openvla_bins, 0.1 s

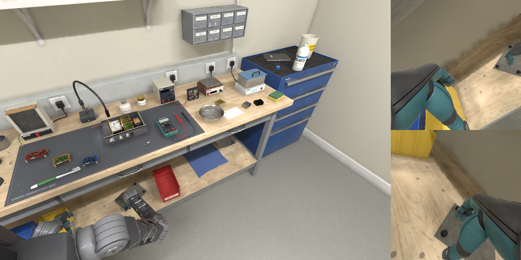R -499 536 1323, 1 75 66, -85 -34 40, 73, tips 15 6 125, 21 94 126, 4 92 125, -12 92 122. L -680 521 1012, 1 75 67, 47 58 -66, 96, tips 15 12 123, 21 -106 124, 4 -106 125, -13 -107 122. Base. Camera 1346, -1 -75 -66

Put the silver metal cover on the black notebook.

128 132 131 128 128 128 198 128 128 128 128 126 128 128 128 128 128 128 128 128 128 128 128 128 128 255 128 128 128 128 128 128 128 128 128 128 128 128 128 128 128
